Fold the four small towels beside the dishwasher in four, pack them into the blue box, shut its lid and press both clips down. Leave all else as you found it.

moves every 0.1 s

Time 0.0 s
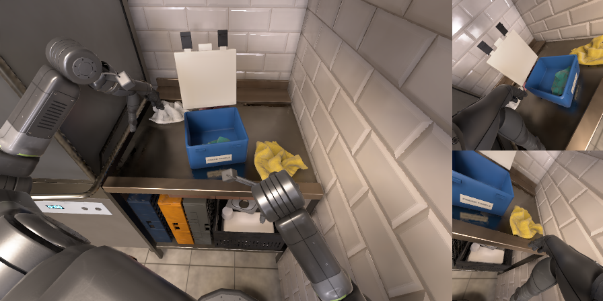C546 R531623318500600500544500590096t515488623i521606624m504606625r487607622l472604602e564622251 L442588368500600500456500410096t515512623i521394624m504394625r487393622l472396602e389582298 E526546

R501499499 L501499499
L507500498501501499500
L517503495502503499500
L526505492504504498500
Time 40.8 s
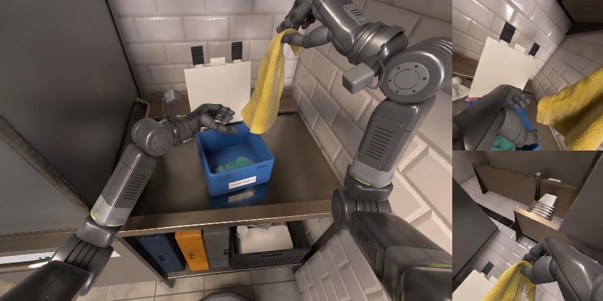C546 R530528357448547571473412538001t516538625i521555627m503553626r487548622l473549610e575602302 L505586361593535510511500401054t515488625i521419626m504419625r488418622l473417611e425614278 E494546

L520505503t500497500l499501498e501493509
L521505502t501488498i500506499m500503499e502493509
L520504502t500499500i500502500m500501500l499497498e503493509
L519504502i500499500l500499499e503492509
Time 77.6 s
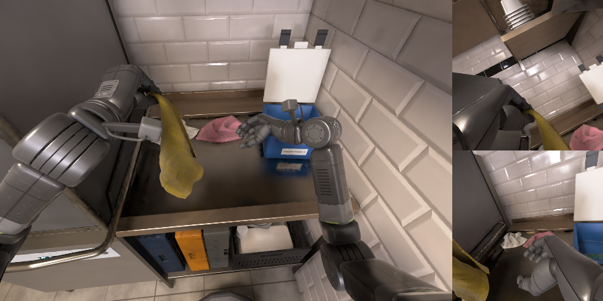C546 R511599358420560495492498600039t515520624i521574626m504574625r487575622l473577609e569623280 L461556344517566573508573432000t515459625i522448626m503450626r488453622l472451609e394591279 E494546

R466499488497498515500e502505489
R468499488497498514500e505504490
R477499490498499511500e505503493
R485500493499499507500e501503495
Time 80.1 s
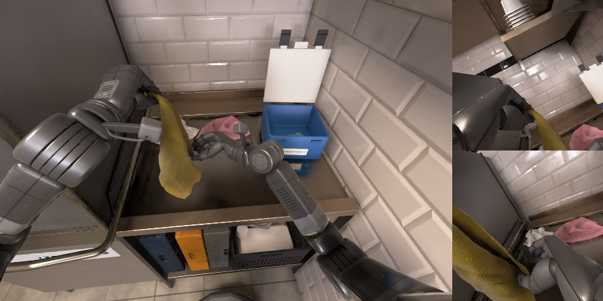C546 R477608353410542490489500599032t515523625i521570625m504570626r487571622l473573609e568624278 L462556344517566573508573432000t515459625i522448626m503450626r488453622l472451609e394591279 E494546

hold
hold
hold
hold
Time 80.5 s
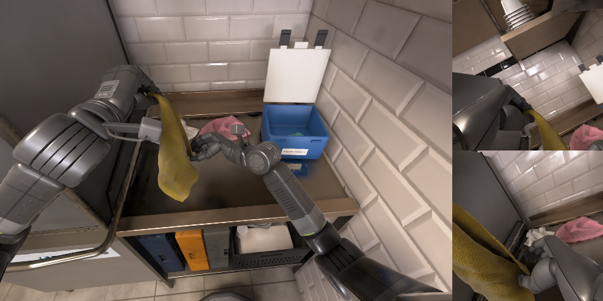C546 R476609353410542490489500599032t515523625i521570625m504570626r487571622l473573609e567624278 L462556344517566573508573432000t515459625i522448626m503450626r488453622l472451609e394591279 E494546

hold
hold
hold
hold
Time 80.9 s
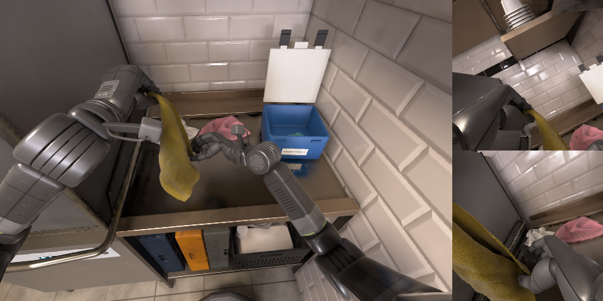C546 R476609353410542490489500599032t515523625i521570625m504570626r487571622l473573609e568624278 L462556344517566573508573432000t515459625i522448626m503450626r488453622l472451609e394591279 E494546

hold
hold
hold
hold
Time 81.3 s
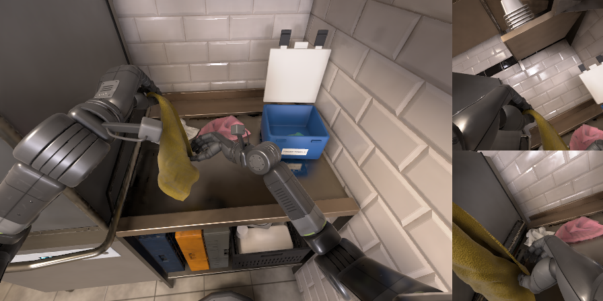C546 R476609353410542490489500599032t515523625i521570625m504570626r487571622l473573609e568624278 L462556344517566573508573432000t515459625i522448626m503450626r488453622l472451609e394591279 E494546

hold
hold
hold
hold
hold
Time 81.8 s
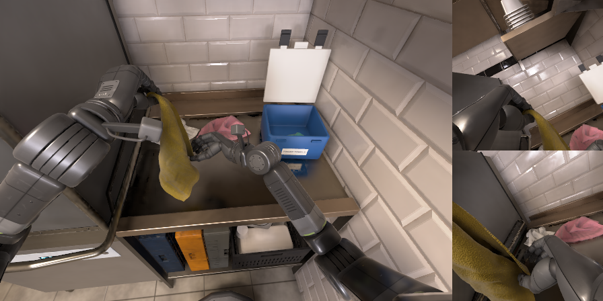C546 R476609353410542490489500599032t515523625i521570625m504570626r487571622l473573609e568624278 L462556344517566573508573432000t515459625i522448626m503450626r488453622l472451609e394591279 E494546

Rt500503500i500497500m500497500r500497500l500498500
Rt500506500i500495500m500494500r500495500l500495500
Ri500495500r500495500
Rt500505500i500495500m500494500r500495500l500495500
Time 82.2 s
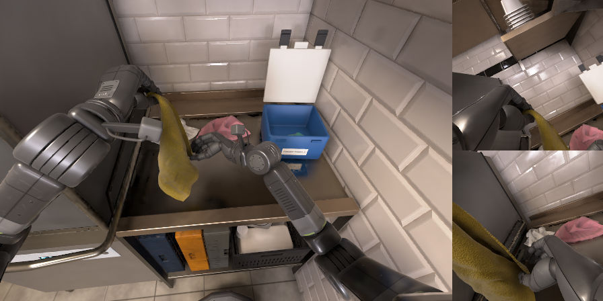C546 R476609353410542490489500599023t515528625i521566625m504565626r487567622l473569609e568624278 L462556344517566573508573432000t515459625i522448626m503450626r488453622l472451609e394591279 E494546

Rt500504500i500495500m500494500r500495500l500495500
Rt500504500i500495500m500494500r500495500l500495500
Rt500505500i500495500m500494500r500495500l500495500
Rt500505500i500495500m500494500r500495500l500495500
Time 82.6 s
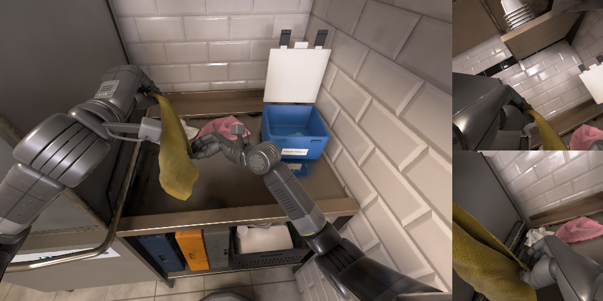C546 R476609353410542490489500599012t515533625i521560626m504558626r487561622l473563609e568624278 L462556344517566573508573432000t515459625i522448626m503450626r488453622l472451609e394591279 E494546

Rt500505500i500495500m500494500r500495500l500495500
Rt500505500i500494500m500494500r500494500l500495500
Rt499505500i500494500m500494500r500494500l500495500
Rt500505500i500494500m500494500r500494500l500495500
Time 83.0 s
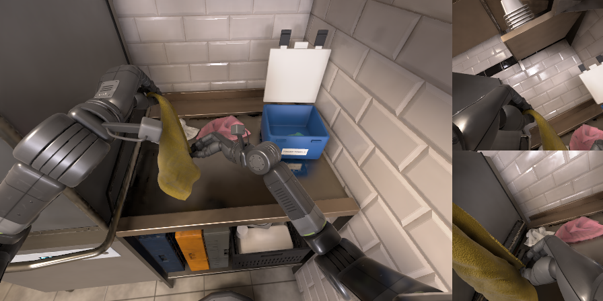C546 R476609353410542490489500599001t515537625i521555626m504552626r487554622l473557609e568624278 L462556344517566573508573432000t515459625i522448626m503450626r488453622l472451609e394591279 E494546

Rt500507500i500493499m500494499r500494500l500495500
Ri500495499m500496498r500495500l500494500
Rt501520493i499489496m501493496l500495500
Rt503533485i498482492m501491495
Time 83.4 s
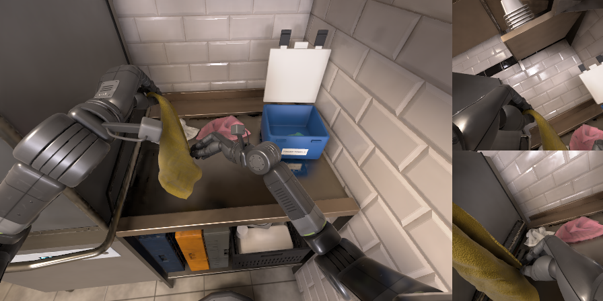C546 R476609353410542490489500599000t515539626i522553626m504547625r487548622l473550610e568624278 L462556344517566573508573432000t515459625i522448626m503450626r488453622l472451609e394591279 E494546

Rt505541478i497476489m502490495
Rt506537479
Rt506531482
Ri498480490
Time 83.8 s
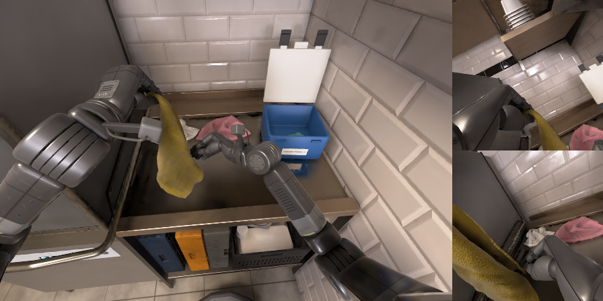C546 R476609353410542490489500599000t513549623i521548625m502547625r487547622l473549609e568624278 L462556344517566573508573432000t515459625i522448626m503450626r488453622l472451609e394591279 E494546

Rm503490494
hold
hold
hold
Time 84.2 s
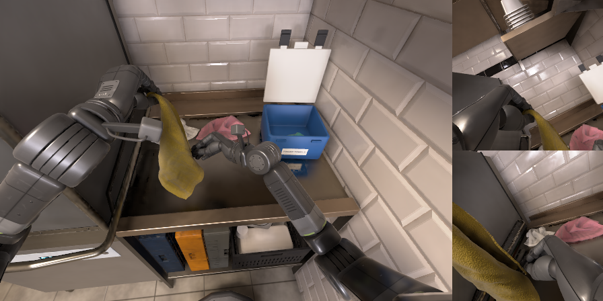C546 R476609353410542490489500599000t513549623i521548625m503547625r487547622l473549609e568624278 L462556344517566573508573432000t515459625i522448626m503450626r488453622l472451609e394591279 E494546

hold
hold
hold
hold
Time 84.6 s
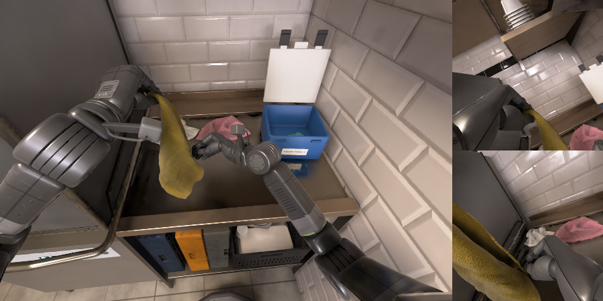C546 R476609353410542490489500599000t513549623i521548625m503547625r487547622l473549609e568624278 L462556344517566573508573432000t515459625i522448626m503450626r488453622l472451609e394591279 E494546

hold
hold
hold
hold
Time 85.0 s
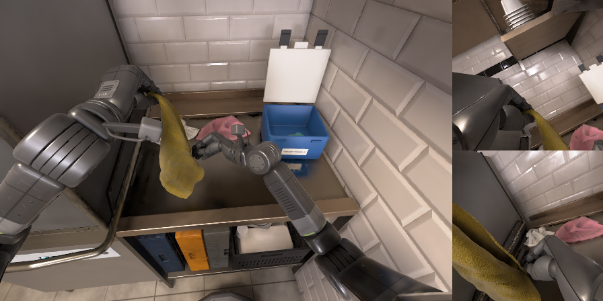C546 R476609353410542490489500599000t513549623i521548625m503547625r487547622l473549609e568624278 L462556344517566573508573432000t515459625i522448626m503450626r488453622l472451609e394591279 E494546

hold
hold
hold
hold
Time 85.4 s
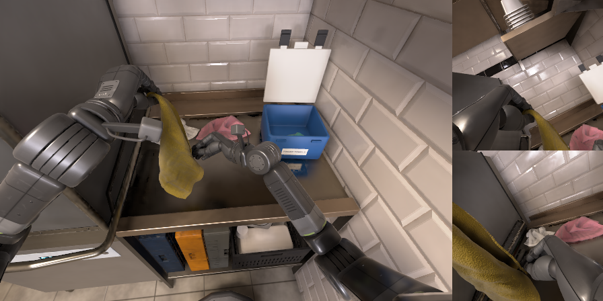C546 R476609353410542490489500599000t513549623i521548625m503547625r487547622l473549609e568624278 L462556344517566573508573432000t515459625i522448626m503450626r488453622l472451609e394591279 E494546

hold
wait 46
R503498500t506527485i497483492m502491495r500501500l499501500
R506496500t504511494i499496497m501502499r500508501l499505500
R509495500t502485501i501513500m499517501r500515501l498519501
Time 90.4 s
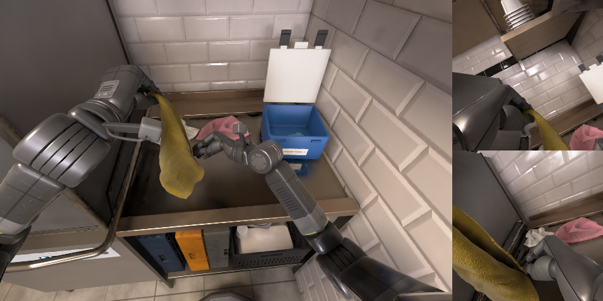C546 R478608353410542490489500599000t513548622i522550625m504549625r487551622l472552609e568624279 L462556344517566573508573432000t515459625i522448626m503450626r488453622l472451609e394591279 E494546

R510494500t502477502i500519500m499522500r499522500l499521501
R511494500t502477503i499519501m500519501r500517499l500515500
R511494500t501482501i499515500m501512499l501507499
R511494499m501505500r501505499l501505499
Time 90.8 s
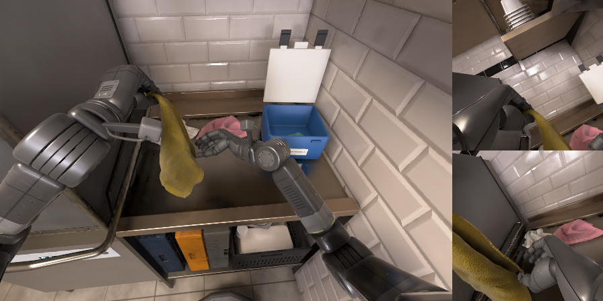C546 R482606353410542490489500599031t515525624i521570626m503570625r487571622l472571610e571623279 L462556344517566573508573432000t515459625i522448626m503450626r488453622l472451609e394591279 E494546

R510494500
R508496500
R505497499
R503498499
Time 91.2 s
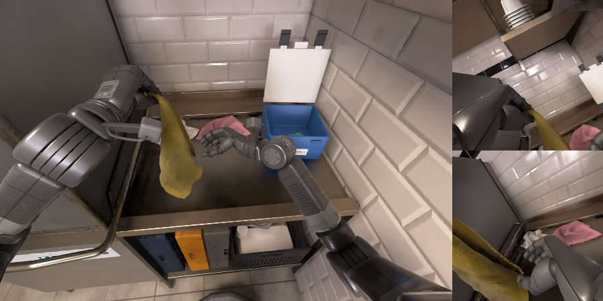C546 R485605354410542490489500599035t515522624i521572625m504572626r488573621l472574609e574622279 L461556344517566573508573432000t515459625i522448626m503450626r488453622l472451609e394591279 E494546

hold
hold
hold
hold
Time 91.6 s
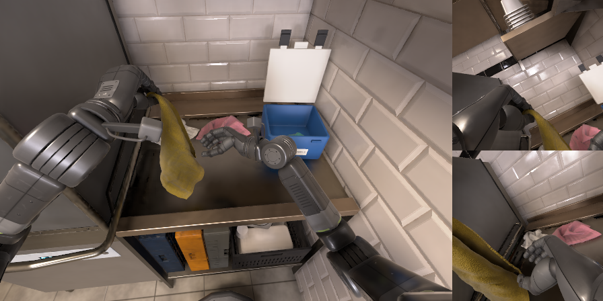C546 R485604354410542490489500599035t515522624i521572625m504572626r488573621l472574609e574622279 L461556344517566573508573432000t515459625i522448626m503450626r488453622l472451609e394591279 E494546

hold
hold
hold
hold
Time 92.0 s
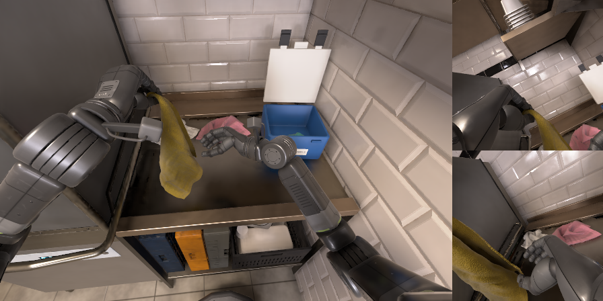C546 R485604354410542490489500599035t515522624i521572625m504572626r488573621l472574609e574622279 L462556344517566573508573432000t515459625i522448626m503450626r488453622l472451609e394591279 E494546

hold
hold
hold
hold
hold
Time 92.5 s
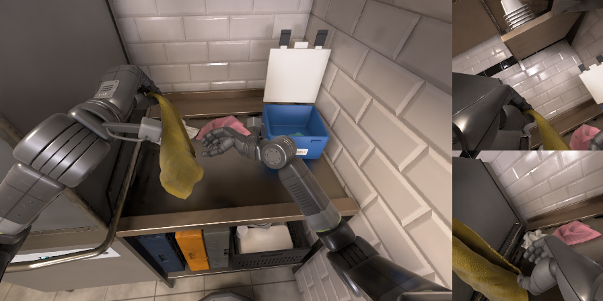C546 R485604354410542490489500599035t515522624i521572625m504572626r488573621l472574609e574622279 L462556344517566573508573432000t515459625i522448626m503450626r488453622l472451609e394591279 E494546

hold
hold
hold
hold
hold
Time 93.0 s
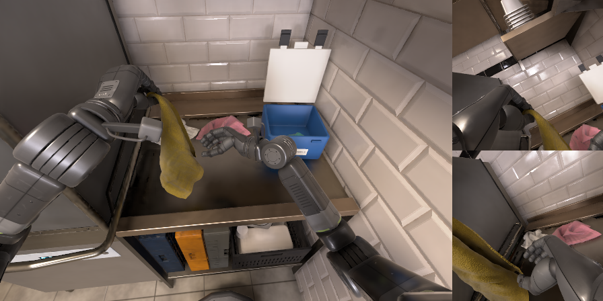C546 R485605354410542490489500599035t515522624i521572625m504572626r488573621l472574609e574622279 L462556344517566573508573432000t515459625i522448626m503450626r488453622l472451609e394591279 E494546

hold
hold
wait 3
R500499499i500499500m500499500
R497499500t500501500r500496500l500497500
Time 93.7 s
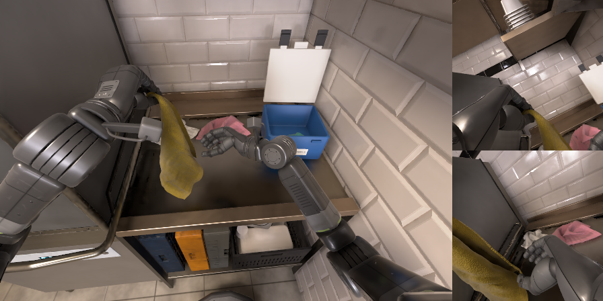C546 R485605354410542490489500599035t515522624i521572625m504572626r488573621l472574609e574622279 L462556344517566573508573432000t515459625i522448626m503450626r488453622l472451609e394591279 E494546

R493499500t500510499i500495499m500497499
R489499501t500502500i500498500m500497500r500499500l500498500
R486500501t500505499i500497499m500498499r500499500l500499500
R486502500t501514496i499491498m501495499
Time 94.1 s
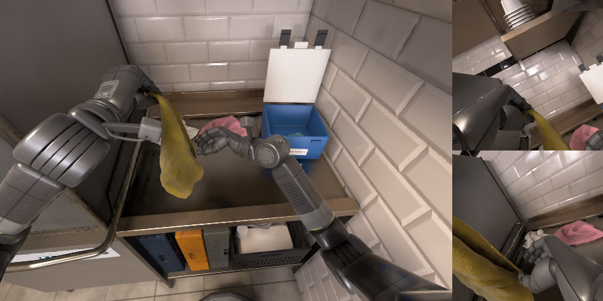C546 R480605355410542490489501599028t515526624i521568625m504569625r488570621l473571609e570622281 L461556344517566573508573432000t515459625i522448626m503450626r488453622l472451609e394591279 E494546

R486502499t500502500i500499500m500499500
R487503498t501508498i500496499m500497499r500494500l500494500e495499503
R487503498t499491503i500505502m500502501r500500501l500499500e501496505
R491502498r500501500l500501500e501497504
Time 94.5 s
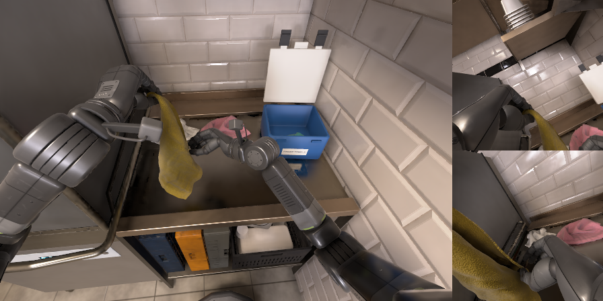C546 R474607354410542490489501599017t516533622i521564624m504566624r488566621l473568609e568622282 L462556344517566573508573432000t515459625i522448626m503450626r488453622l472451609e394591279 E494546

R494501499i500504501e498500501
Re498501500
hold
hold
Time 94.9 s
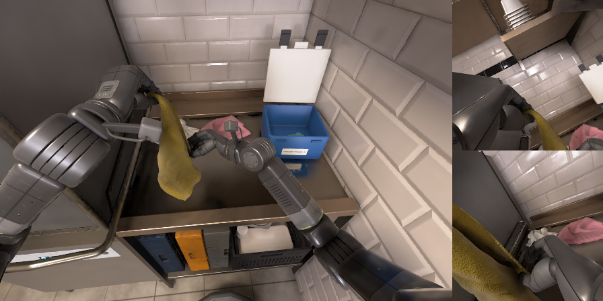C546 R472607354410542490489500599027t515526625i521568625m504568625r488569621l473571609e567622282 L462556344517566573508573432000t515459625i522448626m503450626r488453622l472451609e394591279 E494546

hold
hold
hold
hold
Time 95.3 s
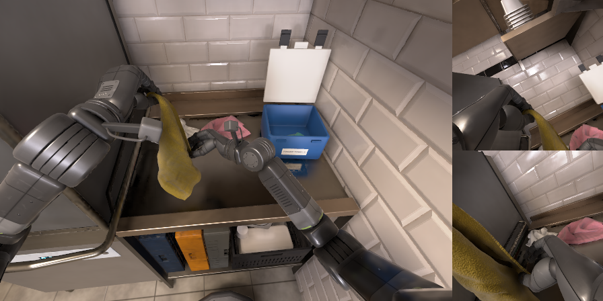C546 R472607354410542490489500599027t515526625i521568625m504568625r488569621l473571609e567622282 L462556344517566573508573432000t515459625i522448626m503450626r488453622l472451609e394591279 E494546

hold
hold
hold
hold
